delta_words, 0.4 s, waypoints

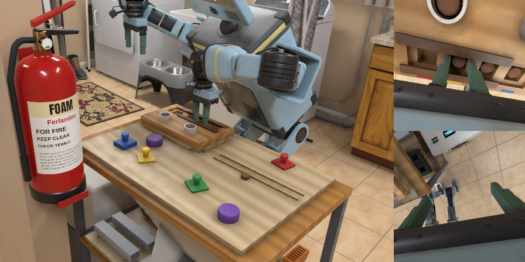R -222 399 1556, 0 100 0, -58 0 81, 110. L 40 560 1248, 0 100 0, -72 0 70, 32. Base. Camera 1415, 2 44 90, 100 -5 0

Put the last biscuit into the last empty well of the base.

R right 0 L right 17 up 32 near 44 tipaway 0 open 6 B500500500
